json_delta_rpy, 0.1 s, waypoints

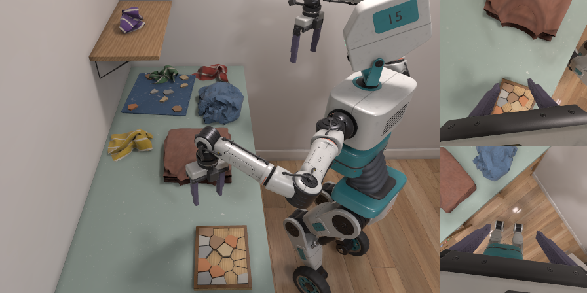R 370 -30 373, 0 0 -100, 0 -100 0, 128. L 231 644 143, 4 0 -100, -26 -97 -1, 79. Base. Camera -351 1151 1060, 53 -52 -67, -70 -72 0

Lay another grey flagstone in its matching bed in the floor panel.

{"right": {"position": {"x": -0.2, "y": 0.6, "z": 0.1}, "rotation": {"roll": 0.1, "pitch": 0.0, "yaw": 0.0}}, "left": {"position": {"x": 90.0, "y": -66.4, "z": 33.1}, "rotation": {"roll": -0.3, "pitch": 0.6, "yaw": 0.5}}, "base": {"forward": 0.4, "left": -0.2, "turn_left": 0.0}}
